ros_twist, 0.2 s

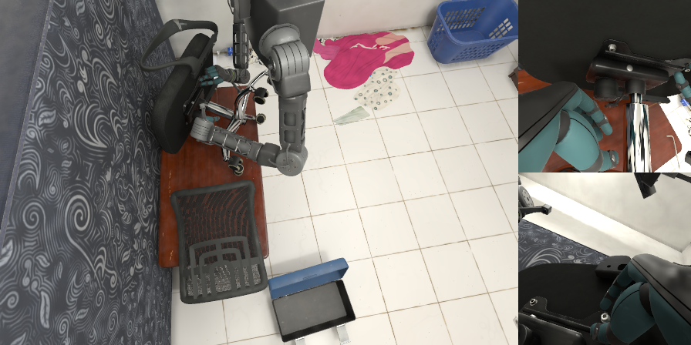R 283 -100 684, 100 10 0, -1 13 99, 11, tips 15 28 124, 15 65 126, 6 43 74, -10 40 66. L 288 95 667, -69 -38 -62, -73 42 55, 22, tips 15 -29 124, 21 -66 126, 4 -66 125, -12 -66 122. Base. Camera 322 794 1839, -12 -32 -94, -95 32 1

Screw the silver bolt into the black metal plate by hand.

right_twist: {linear: {x: 0.001, y: 0.000, z: 0.005}, angular: {x: -1.47, y: 1.21, z: -0.22}}
right_gripper: {position: 0.010}
right_thumb: {thumb_x: 0.000, thumb_y: 0.000, thumb_z: 0.000}
right_index: {index_x: 0.000, index_y: 0.000, index_z: 0.000}
right_middle: {middle_x: 0.000, middle_y: 0.000, middle_z: 0.000}
right_ring: {ring_x: 0.000, ring_y: 0.000, ring_z: 0.000}
left_twist: {linear: {x: 0.000, y: 0.000, z: 0.000}, angular: {x: 0.00, y: 0.00, z: 0.00}}
left_gripper: {position: 0.022}
left_thumb: {thumb_x: 0.000, thumb_y: 0.000, thumb_z: 0.000}
left_index: {index_x: 0.000, index_y: 0.000, index_z: 0.000}
left_middle: {middle_x: 0.000, middle_y: 0.000, middle_z: 0.000}
left_ring: {ring_x: 0.000, ring_y: 0.000, ring_z: 0.000}
cmd_vel: {linear: {x: 0.000, y: 0.000}, angular: {z: 0.00}}
